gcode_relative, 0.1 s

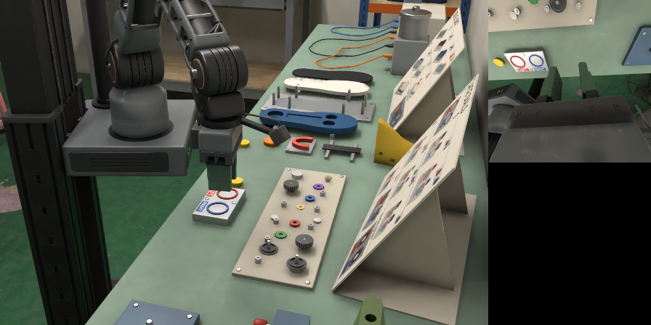R 287 -438 1005, 0 0 -100, -15 -99 0, 31. Base. Camera 344 -1276 1469, -2 89 -46, 100 2 -1

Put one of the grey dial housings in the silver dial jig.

G91 G1 X17.7 Y-8.1 Z-10.5 A0.2 B0.4 C-1.1 S31.4
